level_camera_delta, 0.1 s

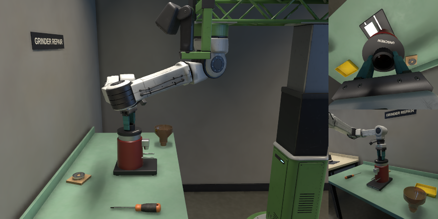R -175 398 1268, 1 100 0, -31 0 -95, 54. Base. Camera 640, 0 24 97, 100 0 0

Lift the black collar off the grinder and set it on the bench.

R499500501499448501490 B500500500
